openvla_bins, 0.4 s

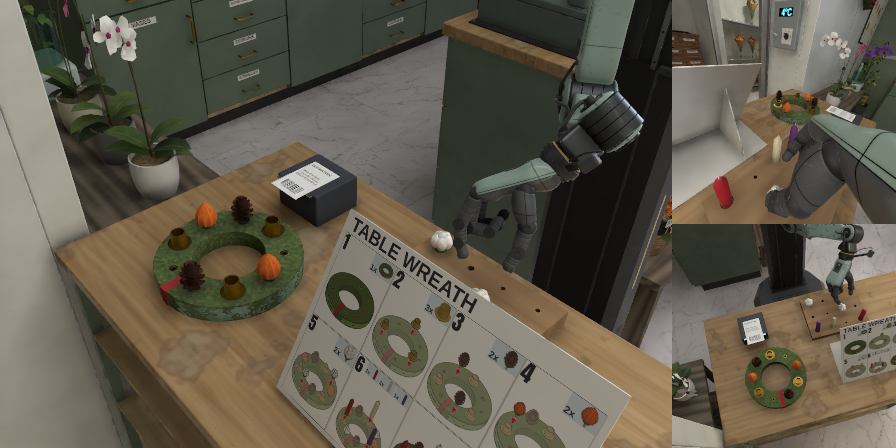R 232 47 1025, -18 96 22, -91 -24 33, 33, tips 19 20 149, 19 92 150, 8 52 90, -13 48 80. Camera 810, -1 -79 -61

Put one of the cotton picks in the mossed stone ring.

129 155 148 128 128 128 73 128 128 128 128 128 128 128 128 128 128 128 128
